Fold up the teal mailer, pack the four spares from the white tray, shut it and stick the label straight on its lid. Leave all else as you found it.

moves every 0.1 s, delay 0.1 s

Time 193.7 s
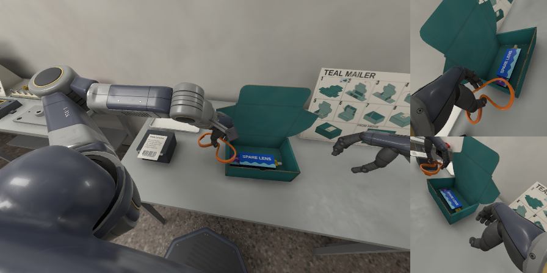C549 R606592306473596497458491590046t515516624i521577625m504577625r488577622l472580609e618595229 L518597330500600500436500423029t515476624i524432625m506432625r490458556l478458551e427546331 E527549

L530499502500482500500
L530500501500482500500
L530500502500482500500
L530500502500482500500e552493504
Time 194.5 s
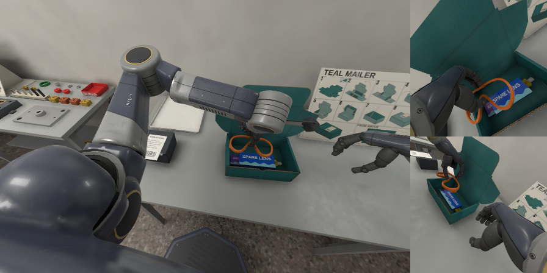C549 R606592306473596497458491590046t515516624i521577625m504577625r488577622l472580609e618595229 L547598332500600500484500401029t515476624i524432625m506432625r490458556l478458551e474542337 E527549

L514505498
L501500499
hold
hold
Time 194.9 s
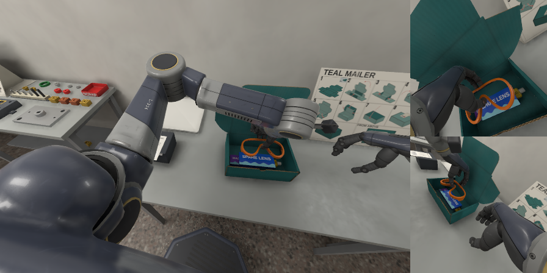C549 R606592306473596497458491590046t515516624i521577625m504577625r488577622l472580609e617595229 L553601331500600500490500401029t515476624i524432625m506432625r490458556l478458551e479544336 E527549

hold
L499523500e502509501
L498543500e504519502
L498536500
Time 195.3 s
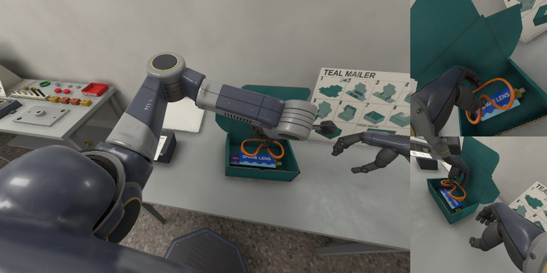C549 R606592306473596497458491590046t515516624i521577625m504577625r488577622l472580609e618595229 L553608331500600500490500401029t515476624i524432625m506432625r490458556l478458551e479547336 E527549

L499518499
L499509499
L498505499
L498503500
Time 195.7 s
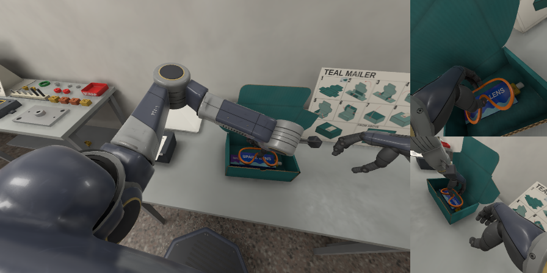C549 R606592306473596497458491590046t515516624i521577625m504577625r488577622l472580609e618595229 L553616331500600500489500401029t515476624i524432625m506432625r490458556l478458551e480551337 E527549

L499501500
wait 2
Lt500491498i499504499m500504499r500499499
Lt500497500i500501500m500501500r500499500
Lt500501500i500499500m500499500r500501500
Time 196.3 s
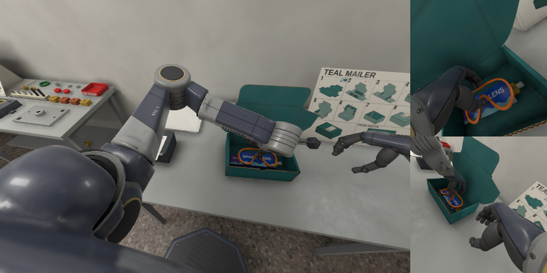C549 R606592306473596497458491590046t515516624i521577625m504577625r488577622l472580609e618595229 L553616331500600500489500401029t515476624i524432625m506432625r490458556l478458551e480551337 E527549

Lt500502500i500498500m500498500r500501500
Lt500503500i500497500m500497500
Lt500504500i500496500m500496500
Lt500508500i500492500m500492500r500501502l501502502
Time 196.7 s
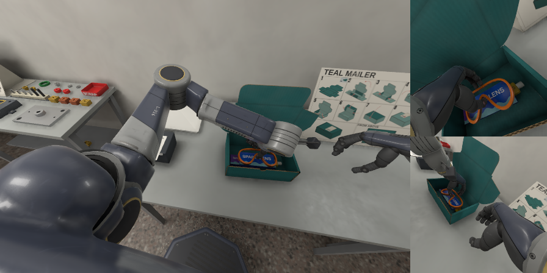C549 R606592306473596497458491590046t515516624i521577625m504577625r488577622l472580609e618595229 L553616331500600500489500401034t515478624i524430625m506429625r490458556l478458551e480551337 E527549

Lt500506500i500493500m500493500r500501506l500501503
Lr500501505l500502506
Li500498500
Lr500500502l500500503
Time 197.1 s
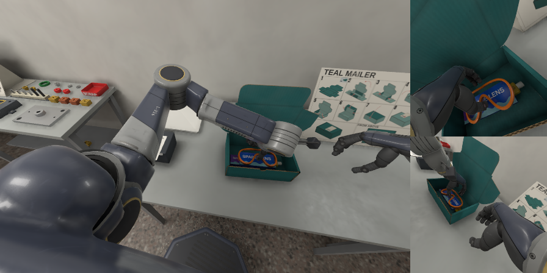C549 R606592306473596497458491590046t515516624i521577625m504577625r488577622l472580609e618595229 L553616331500600500489500401049t515485625i524422625m506421625r490460562l478460556e480551337 E527549

Lr500500502l501500502
Lr500500502
Lm500499500r500500502
L499498500r500500502l500500501
L499491500r500500502
L499482500
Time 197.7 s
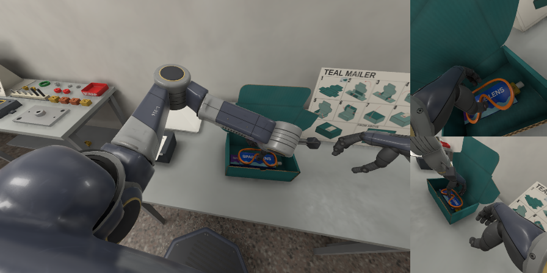C549 R606592306473596497458491590046t515516624i521577625m504577625r488577622l472580609e618595229 L553616331500600500489500401050t515486624i524421625m506421625r490460565l479461559e480550337 E527549

L498468499e498483498
L498458498e497477497
L498463492e500481496
L498475487
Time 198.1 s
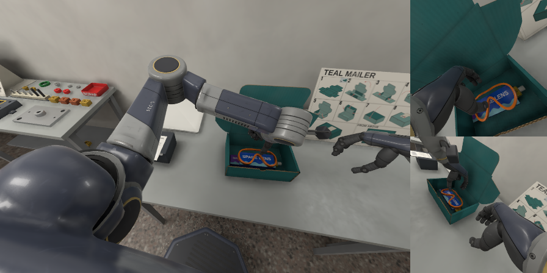C549 R606592306473596497458491590046t515516624i521577625m504577625r488577622l472580609e617595229 L553602331500600500490500401050t515486624i524421625m506420625r490460566l478461559e479543336 E527549

L498488490
hold
hold
L499499500
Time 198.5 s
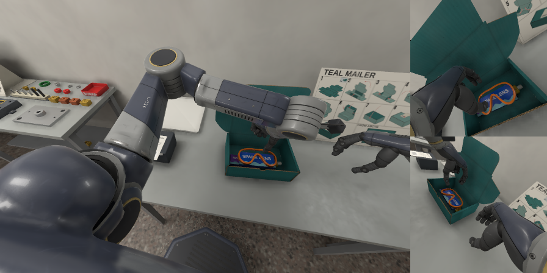C549 R606592306473596497458491590046t515516624i521577625m504577625r488577622l472580609e617595229 L552597328500600500490500401050t515486624i524421625m506420625r490460566l478461559e479541335 E527549

B499499501
B495494507
B489484518
B481473531
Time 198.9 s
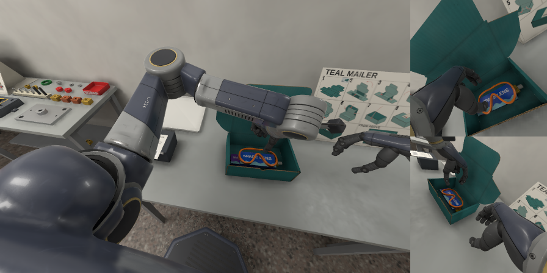C549 R606592305473596497458491590046t515516624i521577625m504577625r488577622l472580609e618595227 L553597327500600500490500401050t515486624i524421625m506420625r490460566l478461559e480541334 E527549

B474464542
B469457550
B467452554
B466451556
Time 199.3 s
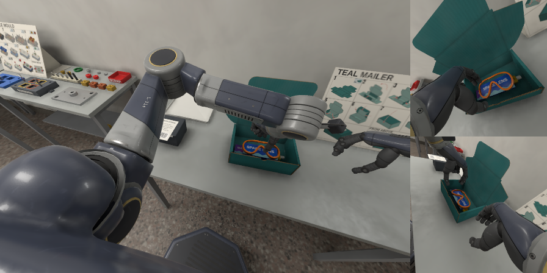C549 R606592305473596497458491590046t515516624i521577625m504577625r488577622l472580609e617595229 L552597327500600500489500401050t515486624i524421625m506420625r490460566l478461559e481541338 E527549

B467453555
B470457550
B475464542
B481473531
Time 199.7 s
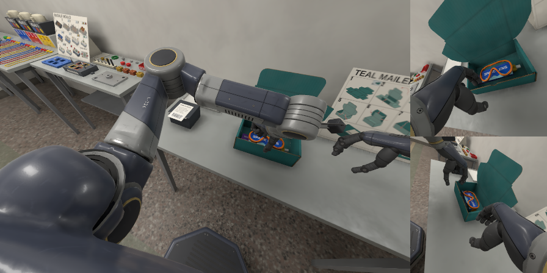C549 R606592306473596497458490590046t515516624i521577625m504577625r488577622l472580609e617595230 L552597328500600500489500401050t515486624i524421625m506420625r490460566l478461559e479541336 E527549

B488484519
B495494508
L498500501
hold
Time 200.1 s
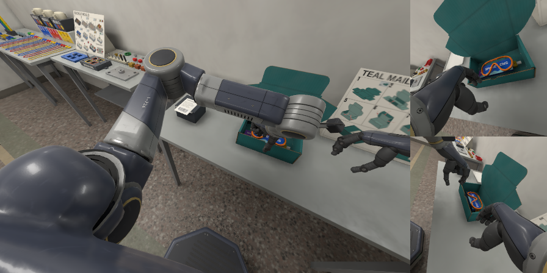C549 R606592306473596497458491590046t515516624i521577625m504577625r488577622l472580609e617595229 L552597328500600500490500401050t515486624i524421625m506420625r490460566l478461559e479541335 E527549

hold
hold
hold
hold
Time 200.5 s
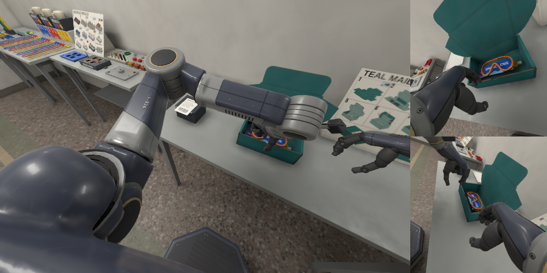C549 R606592306473596497458491590046t515516624i521577625m504577625r488577622l472580609e617595229 L552597328500600500490500401050t515486624i524421625m506420625r490460566l478461559e479541335 E527549

hold
E497499
E479492
E449481
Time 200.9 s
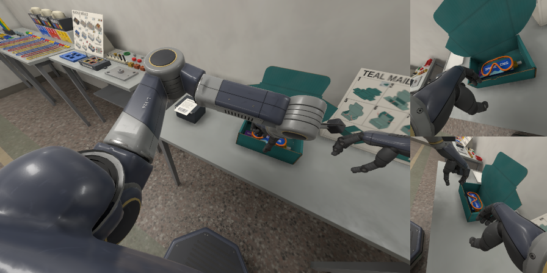C549 R606592307473596497457491590046t515516624i521577625m504577625r488577622l472580609e618595230 L552597328500600500490500400050t515486624i524421625m506420625r490460566l478461559e478541335 E526549

E419470
E404465
E410467
E437477
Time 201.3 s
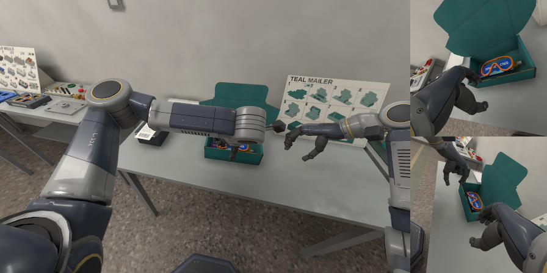C541 R569595338476596487427491567046t515516624i521577625m504577625r488577622l472580609e609598272 L511600338500600500528500404050t515486624i524421625m506420625r490460566l478461559e441544317 E504541

hold
hold
hold
hold
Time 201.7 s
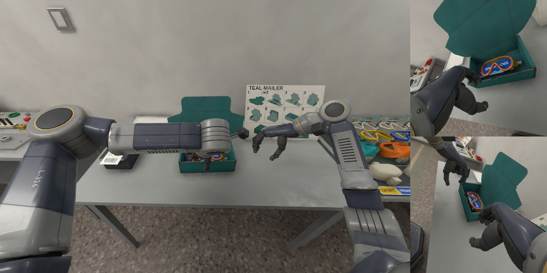C538 R556596345478596484419491558046t515516624i521577625m504577625r488577622l472580609e603599284 L498601338500600500539500408050t515486624i524421625m506420625r490460566l478461559e431545309 E498538

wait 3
Rt500499500i500503500m500501500
Rt500492501i501511501m500507501r500492497l501497500
Rt500481501i502517502m501516502r500476485l503480495
Rt500476499i502523499m502523500r502464461l506464480
Rt500481497i502515498m502521499r502473455l506465459
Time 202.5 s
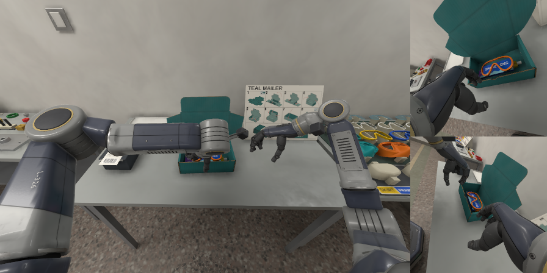C538 R556596345478596484419491558074t515502626i522592627m505589627r488558611l475565606e603599284 L498601338500600500539500408050t515486624i524421625m506420625r490460566l478461559e431545309 E498538

Ri501510498r502489467l502482459
Rl501496476
hold
Rr500501496l500501496
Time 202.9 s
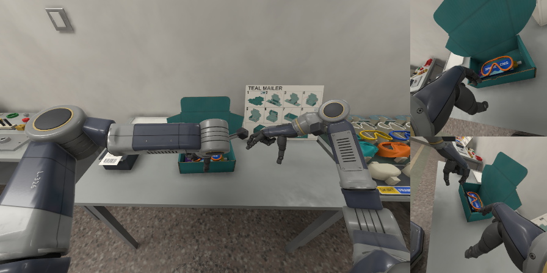C538 R556596345478596484419491558096t515488623i524605625m506606625r490539570l479538563e603599284 L498601338500600500539500408050t515486624i524421625m506420625r490460566l478461559e431545309 E498538

Rl500501497
R498499499500501500500t500510502i500495501m500496500 L499497500501501499500t500496500i500504500m500504500
R490500501501508499500t500519502i500488501m500488500 L494488507504504494500t500495500i500505500m500505500
R481502502502515498500m500488500 L489478515507506489500t500495500i500505500m500505500
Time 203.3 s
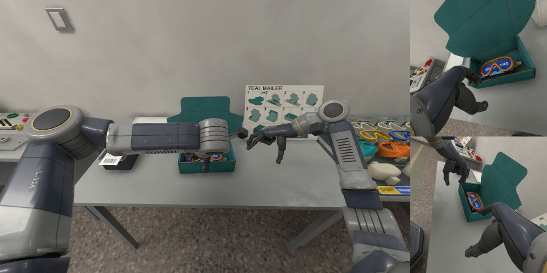C539 R554596346477596486422491562087t515498624i524598627m506600625r490540567l479539560e603600283 L498599340504600503537501407044t515483625i524424625m506424625r490460566l478461559e427545308 E498538

R477502502503517498500t500512500i500494499m500488500 L486473518508507486500t500495500i500505500m500505500
R477502503503518499500t500512500i500493499m500488500 L487473519509508485500t500496500i500505500m500505500e460505483
R477502503503518499500t500514500i500490500m500488500 L488474519509509485500t500496500m500504500e462507481
R478502503503518499500t500512500i500490500m500488500 L489474518509509486500t500497499m500502499
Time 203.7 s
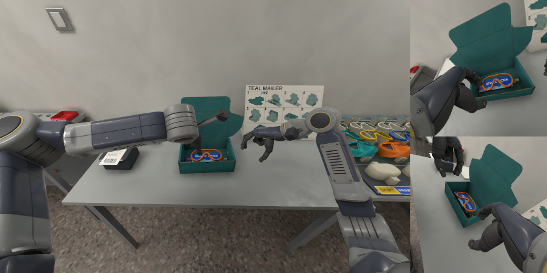C538 R546597348477597495439490579060t515513625i523588626m506586626r490540567l479539560e602604282 L494588348523596512528506404034t515478625i524430625m506429625r490460566l478461559e414545303 E498538

R477502503503517499500t500510500i500489500m500488500 L488474518509508486500t500492498i500504499m500504498r500500498l500500498
R477501503503517498500t500507500i500489500m500488500 L488474519509508486500t500499500i500501500m500501500r500499500l501500500
R477502503503518498500t500502500i500488500m500495500 L488474520509508486500t500496500i500502500m500502500r500500499l501500499
R478503503503518499500t500502500i500494500m500495500 L488475519509508486500t500503501i500498500m500498501r500500501l500500501e479521484
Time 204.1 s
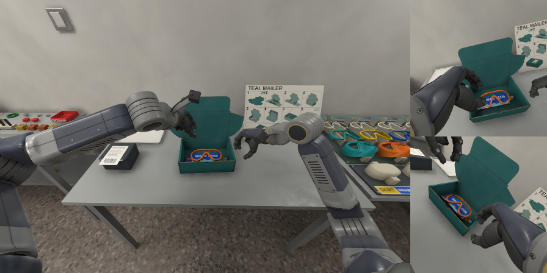C538 R535599350480598506465487593032t515525625i524572626m506571626r490540567l479539560e597606285 L489575358548585521516515402026t515473624i524432625m506432625r490459565l479461559e398555293 E498538

R477504503502518499500t501502499i500498499m500498499r500500499 L488475519509508485500
R477506503502518498500t501511497i500495498m500493498r500500498l500500498e487497516 L488474519509508485500i500498500
R475514503503515498500t500503499i500497499m500498499r500500499l500500499e484501513 L488475520509508486500
R476520502503512499500t501507498i500494499m500496499r500501498l500500498e483507507 L489475521509508486500
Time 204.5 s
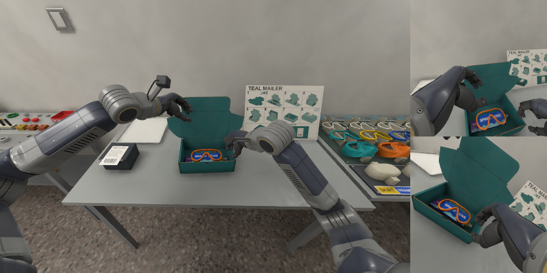C538 R525603352484598515490483598020t515531623i524566624m506565624r490540565l478539559e591606291 L485563367567570524508526404030t515476624i524431625m506430625r490460566l478461559e392565288 E498538

R485514500501507500500t501511497i499493499m500495498r500500497l501500497 L490476526509507486500
R496504499t500495502i500502501m500502501r500500501l500500501 L490479533508506488500
L493487541505504492500
R501500499l500500502 L497496544502502497500e524503522
